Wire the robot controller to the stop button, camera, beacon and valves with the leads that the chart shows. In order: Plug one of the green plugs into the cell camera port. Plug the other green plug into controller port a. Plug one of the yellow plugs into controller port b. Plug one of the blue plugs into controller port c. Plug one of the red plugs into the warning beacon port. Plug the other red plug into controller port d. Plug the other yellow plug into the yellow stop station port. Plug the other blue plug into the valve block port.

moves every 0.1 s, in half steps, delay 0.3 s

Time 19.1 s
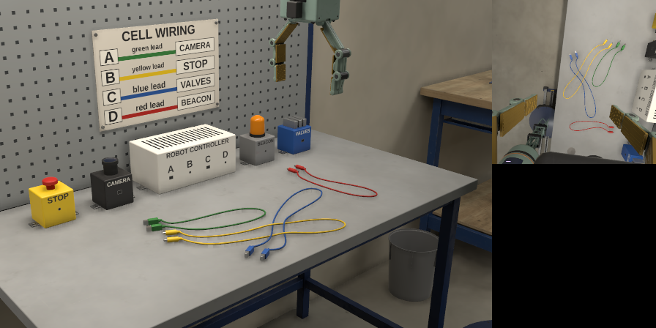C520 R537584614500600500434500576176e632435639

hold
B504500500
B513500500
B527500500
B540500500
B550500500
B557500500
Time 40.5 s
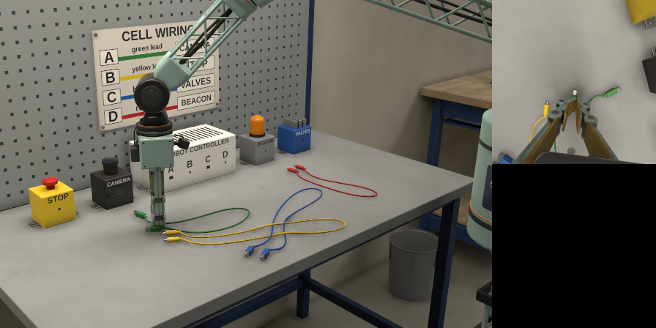C520 R443671611500600500478500598010e533510618

R498498498
hold
hold
R500500500
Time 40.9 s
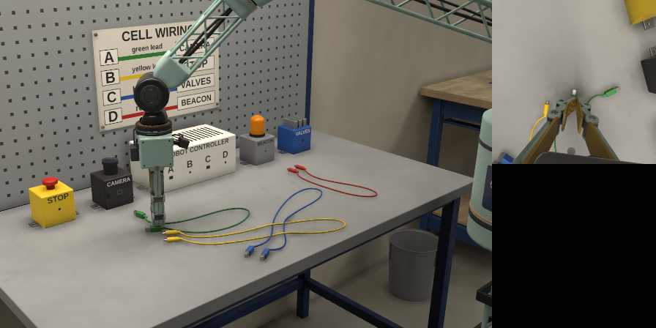C520 R443671611500600500478499598021e533510617

R500490500498500498500
R500478502496500499509
R499474506488500498500
R498480512479500495500
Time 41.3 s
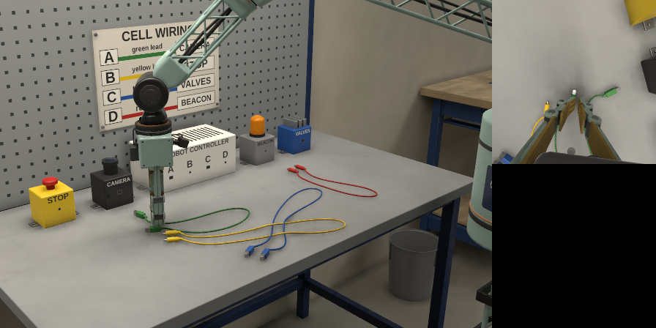C520 R443670611500600500478500598022e533510617

R497488517470500493500
R497492517466500491500
R496490515469500495500
R498492511475500496500
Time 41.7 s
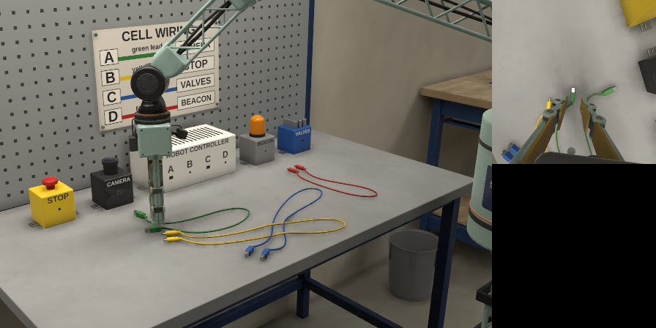C520 R443666613502600491478509597036e534508622

R499494506481500497500
R499498504488500498500
R499500504491500497500
R500500502494500499500
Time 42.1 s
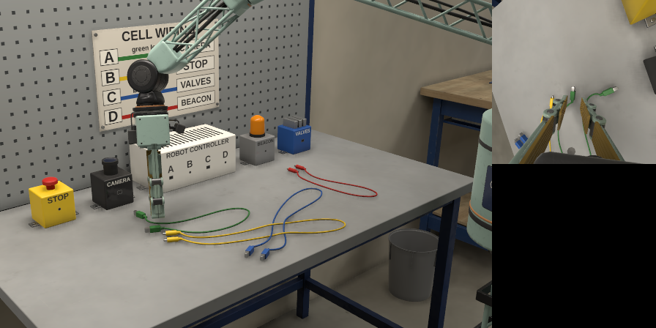C520 R442664615506596473479528594036e532512633

hold
R500500502496500501500
R500498500
hold
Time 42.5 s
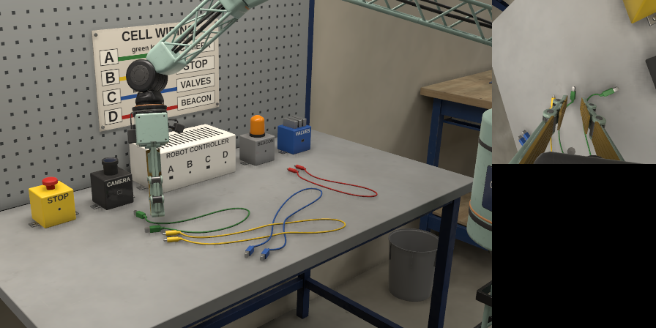C520 R442664616507594468479533592036e532515637

hold
hold
hold
R499500496506500501500
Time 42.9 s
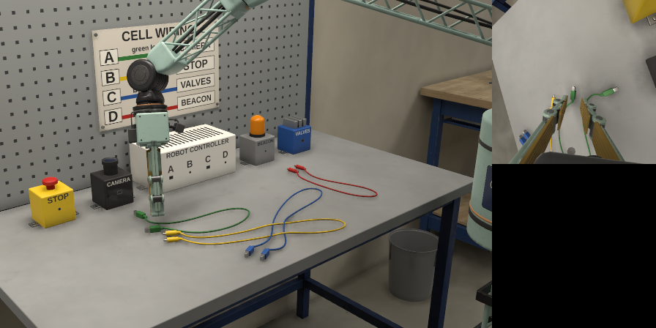C520 R442664616507594467479534592036e532515638

R501500492512498502500
R502500486523496504500
R503500483529496505500
R503500479532496507500
R503500481532496507500
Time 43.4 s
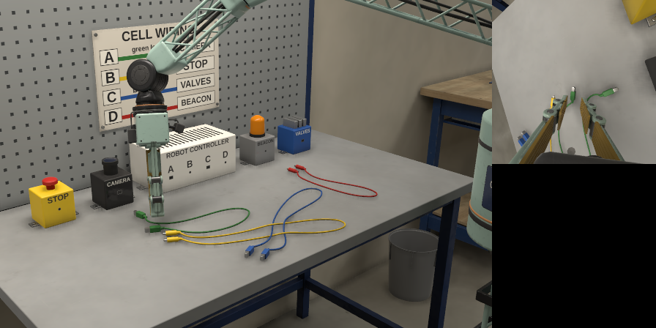C520 R442664615506595470478531593036e532514636

R500498486525496506500
R500498488519498505500
R499500494515498504500
R501500494
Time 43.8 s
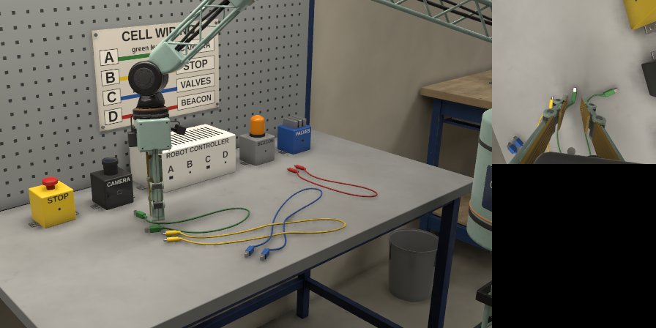C520 R443664612503599489475511596036e534508624

R501500496506500501500
hold
hold
hold
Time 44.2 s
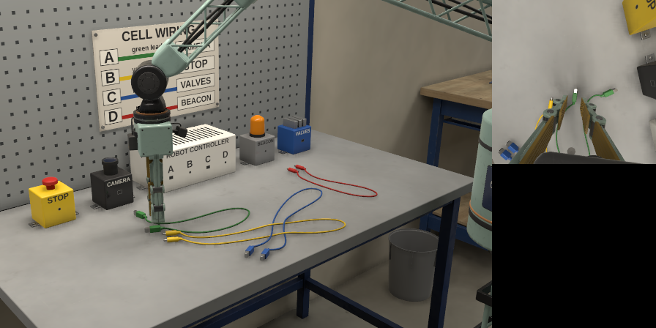C520 R443664610500600498473501596036e535506618

hold
hold
R500504502493500497481
R499508506485500494500
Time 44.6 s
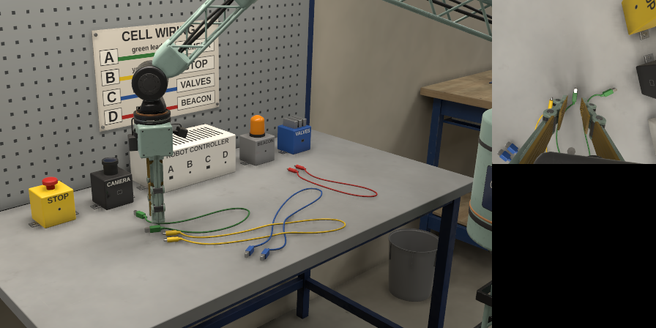C520 R443664610500600500474500596036e535506617

R498514512475498494500
R498516512468498493500
R498516512464500492500
R496518513466500491500
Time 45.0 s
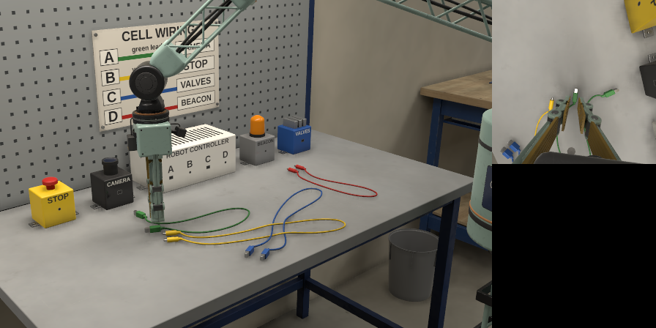C520 R443665611502600494474506596017e534507619

R498518512472500492500
R497520507481500497500
R499520504490500500500
R500516500
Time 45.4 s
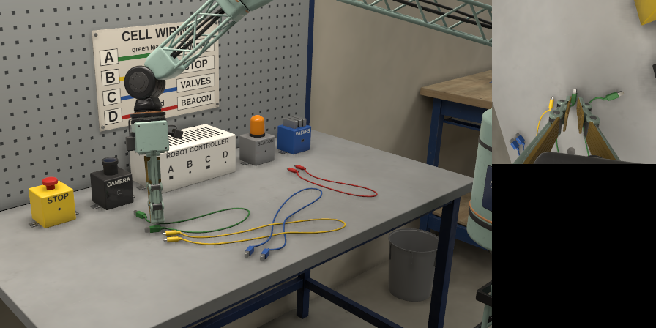C520 R442668613508596474474528593017e531516631

R501508496
R504506489
R506508485
R505510483
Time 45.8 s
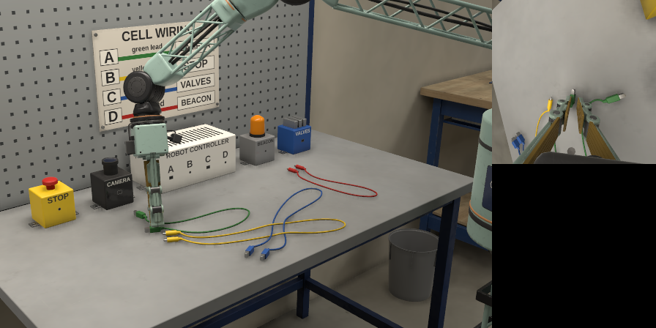C520 R442671614509594468474534591017e530522636

R504512487500500498500
R504514489502500500500
R505512491515500504500
R504506489525500506496
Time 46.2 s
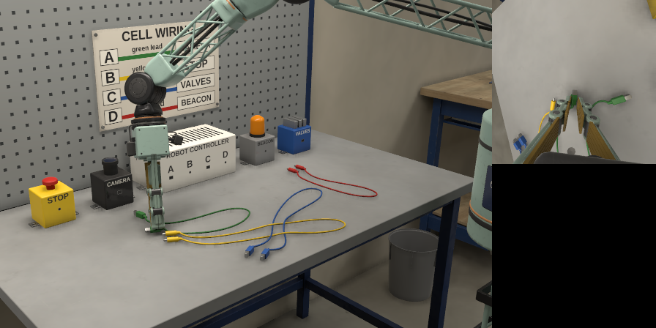C520 R443671611509594467474534590017e530521635

R503508491532500507500
R502506498534500509500
R502504498534500509500
R501504494532500507500
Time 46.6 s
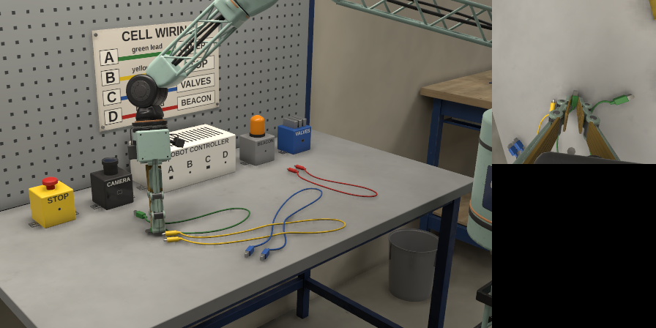C520 R443672609506597477474524593015e530518630

R501502496521500505500
hold
R500502502
R500502500500500500493
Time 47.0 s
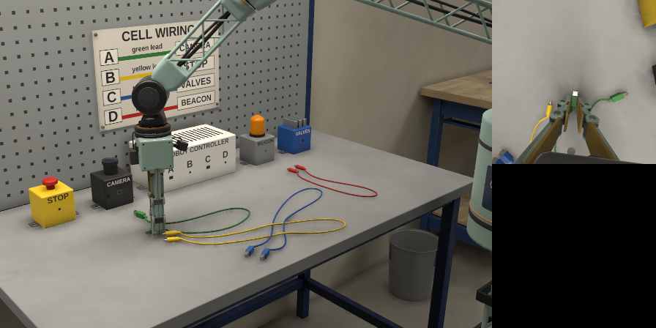C520 R443673609500600498473502596015e533512618

R500502498500500500493
R500502500500500500493
hold
hold
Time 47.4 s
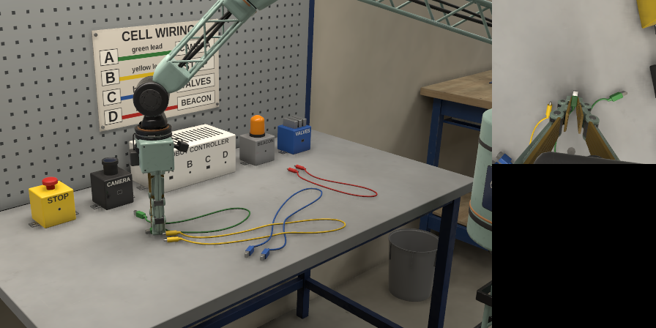C520 R443673609500600500473500596014e533512616

hold
R500480500500502500500
R500460500500506500500
R500444500500516502500
R498448500500526502500
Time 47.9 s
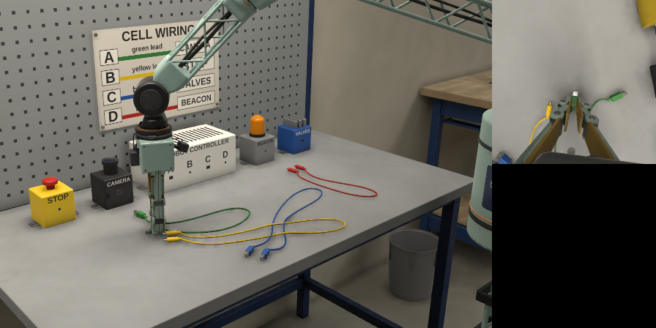C520 R443673609500600500473500596014e533512616

R498452502500532502500
R497452505500536502500
R490460514501538504500
R484472523501540504500
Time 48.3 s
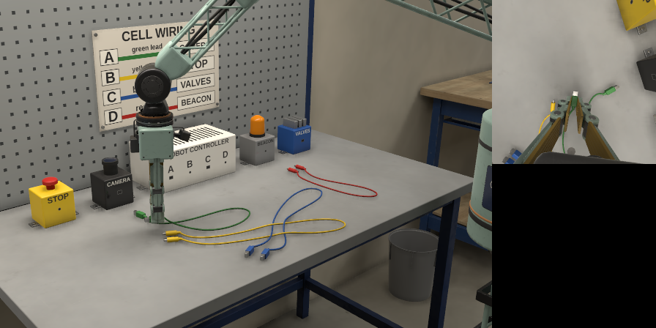C520 R443664609498600500484500599014e536504616

R477488534501540504500
R470498541501540504500
R469504546501538506500
R469506548501538506500
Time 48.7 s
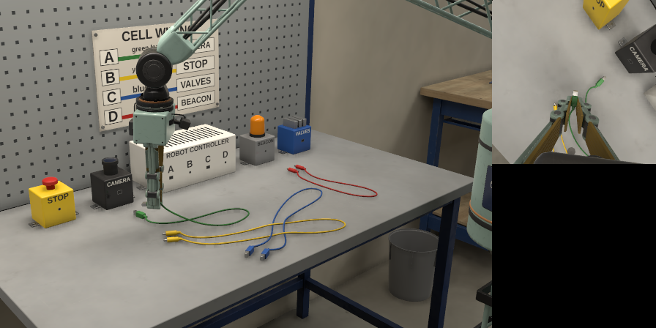C520 R441655611495600501512500599014e538498617

R467506548503538508500
R466508550505540505500
R466516550505538505500
R464520549505536505500
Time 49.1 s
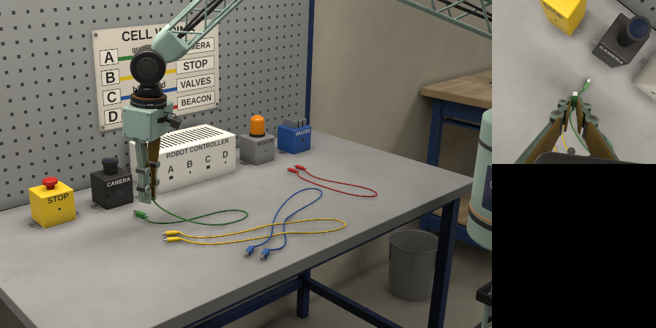C520 R435655620493600503540500592014e536502622

R468522542503530506500
R473524535503524506500
R480522526503516506500
R485516519503512504500
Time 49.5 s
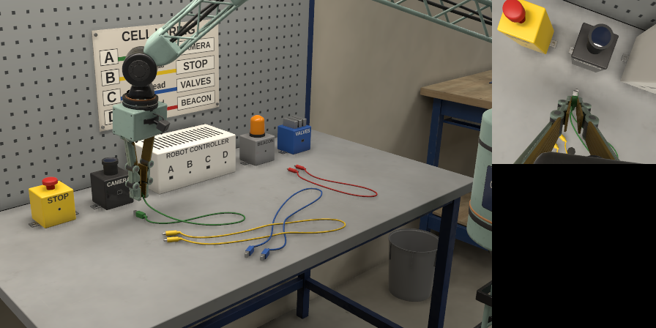C520 R428658631492599507563500577014e533509626

R490510512503508504500
R493508507502504502500
R497508505
R496506503502502500500
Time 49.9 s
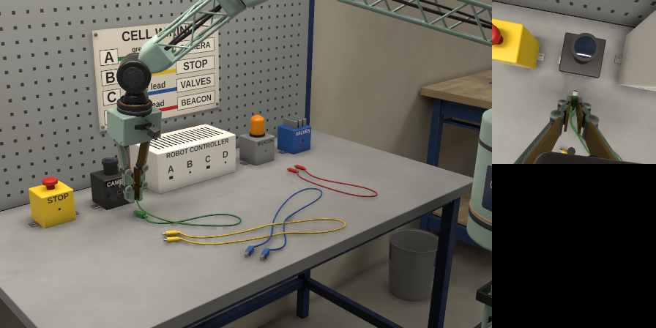C520 R423662637491599509574500568014e531516629

R498502502
hold
hold
hold
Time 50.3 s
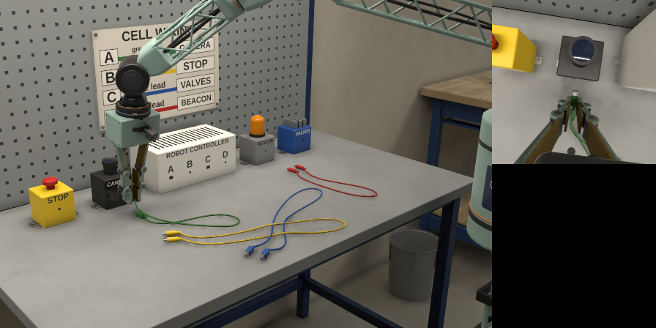C520 R422664638491599510575500566014e530518629

hold
R489502510
R479502520
R476502524
R479500522
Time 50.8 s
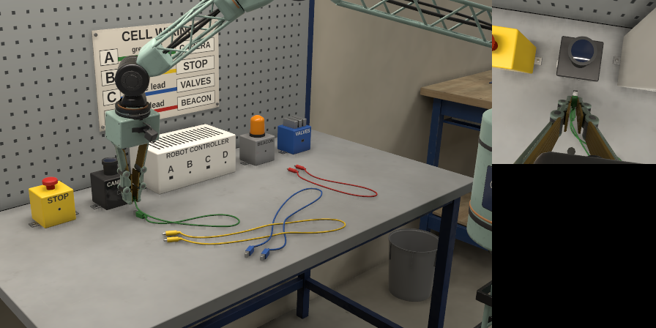C520 R422664638491599511575500566014e530519629

R483500517501500504500
R486502514
R488500514
R487500516
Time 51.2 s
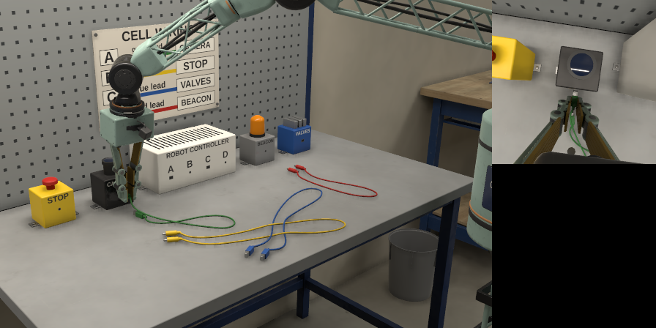C520 R418664642492599510575499566014e529525631

R487500516
R483498517
hold
hold
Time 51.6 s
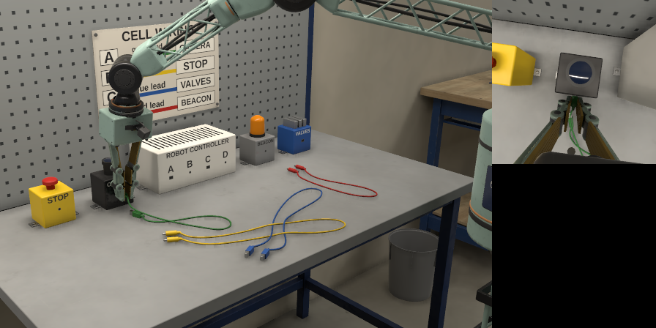C520 R416664644490599510575501566014e528526633

R493498507
R496498503
R498498500
R498498502
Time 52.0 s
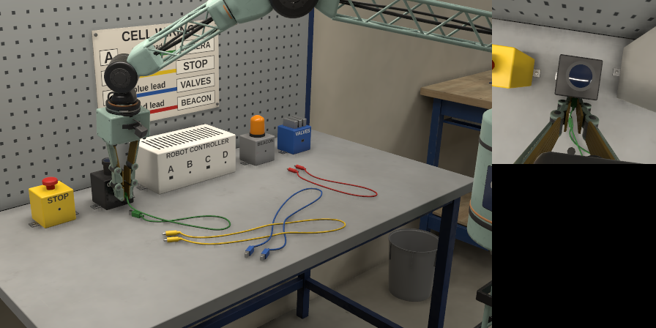C520 R415664645492599509576500565014e528529633

hold
hold
R493498509
R490498512
R485498517
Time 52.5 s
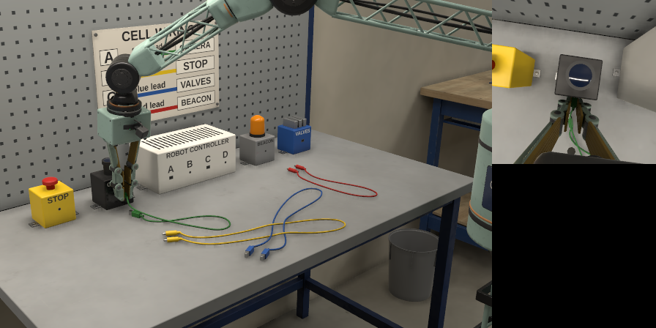C520 R415664645491599510576500566014e528527633

R481498519
hold
hold
hold
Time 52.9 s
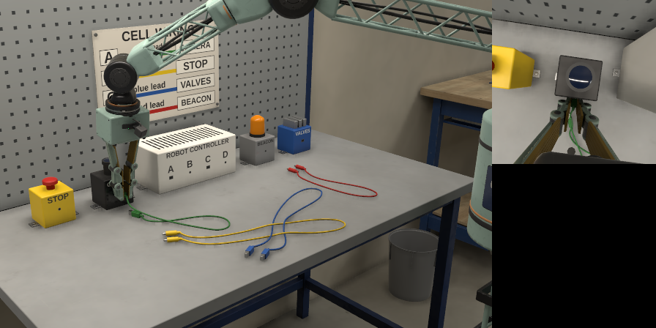C520 R415664645492599509576500565014e528530634

R491500508
R494500503
R498500500
R502500500
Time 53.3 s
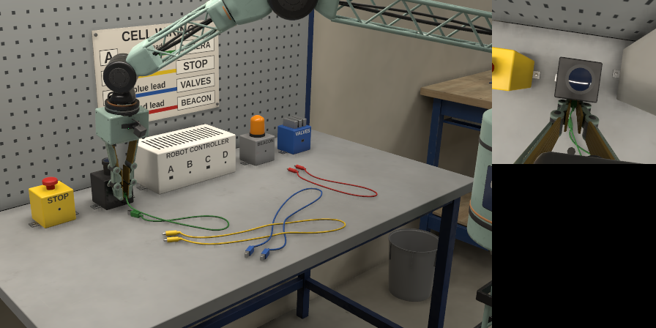C520 R414664646492599509576500565014e527530634

R502500500
hold
hold
R502500500500500500514
